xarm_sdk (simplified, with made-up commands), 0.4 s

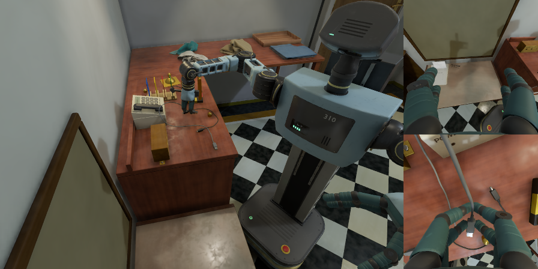R 221 -573 66, 4 -7 -100, -74 -67 2, 0, tips 18 -2 130, 19 8 131, -19 13 130, -19 -12 130. L 429 218 288, 63 -54 -56, -62 -78 6, 112, tips 19 66 131, 19 -66 131, -19 -66 131, -19 66 131. Base. Camera 756 173 715, -48 -57 -67, -75 66 -2
right.set_servo_cartesian([221.1, -573.2, 66.2, 179.0, -4.3, -47.9])
right.set_gripper_position(0)
right.move_thumb(18.5, -1.9, 130.1)
right.move_index(18.6, 7.7, 130.7)
right.move_middle(-18.6, 13.2, 130.4)
right.move_ring(-18.6, -12.2, 130.2)
left.set_servo_cartesian([428.7, 217.5, 287.9, 174.1, -55.8, -33.5])
left.set_gripper_position(850)
left.move_thumb(18.6, 66.1, 131.0)
left.move_index(18.6, -66.1, 131.0)
left.move_middle(-18.6, -66.1, 131.0)
left.move_ring(-18.6, 66.2, 131.0)
base.move(0.0, 0.0, 0.0)

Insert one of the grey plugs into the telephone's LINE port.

right.set_servo_cartesian([218.4, -562.6, 146.6, 184.9, -15.0, -82.5])
right.move_thumb(18.6, 23.8, 111.3)
right.move_index(18.6, -31.8, 98.4)
right.move_middle(-18.6, -26.1, 101.5)
right.move_ring(-18.6, 26.8, 101.4)
left.set_servo_cartesian([428.6, 217.8, 287.9, 174.1, -55.9, -33.5])
